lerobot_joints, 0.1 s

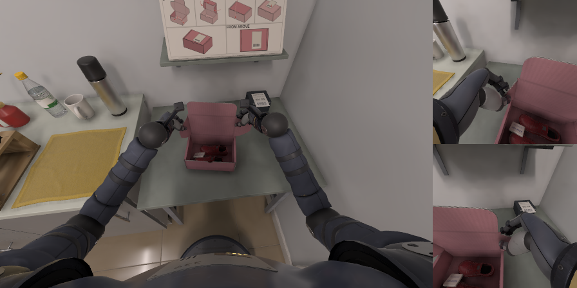R joints 19 16 -20 113 11 -73 61, 582 -116 185, 27 50 -82, 92 -39 7, 6, tips 13 36 124, 25 54 125, 6 59 126, -10 43 56, -22 42 51. L joints 23 23 -33 116 4 -78 84, 570 108 185, 34 -47 -81, -84 -54 -4, 4, tips 15 -38 124, 24 -58 126, 5 -55 125, -10 -43 56, -22 -42 51. Torso joints 769. Base. Head -3 54. Camera 123 -3 671, 59 -3 -81, -5 -100 0
{"right_j1.pos": 18.9, "right_j2.pos": 16.3, "right_j3.pos": -20.1, "right_j4.pos": 112.8, "right_j5.pos": 11.4, "right_j6.pos": -72.9, "right_j7.pos": 61.2, "right_grip.pos": 6, "right_thumb_x.pos": 13.1, "right_thumb_y.pos": 35.8, "right_thumb_z.pos": 123.8, "right_index_x.pos": 25.4, "right_index_y.pos": 54.2, "right_index_z.pos": 125.2, "right_middle_x.pos": 5.8, "right_middle_y.pos": 58.9, "right_middle_z.pos": 125.5, "right_ring_x.pos": -10.0, "right_ring_y.pos": 43.2, "right_ring_z.pos": 55.8, "right_little_x.pos": -21.8, "right_little_y.pos": 41.6, "right_little_z.pos": 51.1, "left_j1.pos": 22.8, "left_j2.pos": 22.6, "left_j3.pos": -32.8, "left_j4.pos": 115.9, "left_j5.pos": 3.7, "left_j6.pos": -78.4, "left_j7.pos": 84.4, "left_grip.pos": 4, "left_thumb_x.pos": 14.9, "left_thumb_y.pos": -37.9, "left_thumb_z.pos": 123.6, "left_index_x.pos": 23.6, "left_index_y.pos": -58.4, "left_index_z.pos": 125.8, "left_middle_x.pos": 4.9, "left_middle_y.pos": -55.2, "left_middle_z.pos": 125.0, "left_ring_x.pos": -9.9, "left_ring_y.pos": -43.0, "left_ring_z.pos": 56.2, "left_little_x.pos": -21.7, "left_little_y.pos": -41.7, "left_little_z.pos": 51.2, "t1.pos": 769.2, "forward.pos": 0.0, "left.pos": 0.0, "turn_left.pos": 0.0, "pan.pos": -3.0, "tilt.pos": 54.0}

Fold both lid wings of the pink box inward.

{"right_j1.pos": 18.6, "right_j2.pos": 16.2, "right_j3.pos": -20.9, "right_j4.pos": 113.0, "right_j5.pos": 10.8, "right_j6.pos": -73.0, "right_j7.pos": 61.0, "right_grip.pos": 18, "right_thumb_x.pos": 14.7, "right_thumb_y.pos": 29.2, "right_thumb_z.pos": 123.8, "right_index_x.pos": 25.1, "right_index_y.pos": 63.0, "right_index_z.pos": 125.3, "right_middle_x.pos": 5.8, "right_middle_y.pos": 62.9, "right_middle_z.pos": 125.5, "right_ring_x.pos": -9.9, "right_ring_y.pos": 40.0, "right_ring_z.pos": 62.1, "right_little_x.pos": -21.8, "right_little_y.pos": 40.2, "right_little_z.pos": 54.5, "left_j1.pos": 23.4, "left_j2.pos": 23.3, "left_j3.pos": -34.6, "left_j4.pos": 116.2, "left_j5.pos": 4.0, "left_j6.pos": -78.2, "left_j7.pos": 83.7, "left_grip.pos": 15, "left_thumb_x.pos": 13.9, "left_thumb_y.pos": -30.9, "left_thumb_z.pos": 123.6, "left_index_x.pos": 23.5, "left_index_y.pos": -63.5, "left_index_z.pos": 124.9, "left_middle_x.pos": 4.9, "left_middle_y.pos": -62.7, "left_middle_z.pos": 125.1, "left_ring_x.pos": -9.9, "left_ring_y.pos": -42.5, "left_ring_z.pos": 57.7, "left_little_x.pos": -21.2, "left_little_y.pos": -41.3, "left_little_z.pos": 51.5, "t1.pos": 769.1, "forward.pos": 0.0, "left.pos": 0.0, "turn_left.pos": 0.0, "pan.pos": -3.1, "tilt.pos": 54.1}
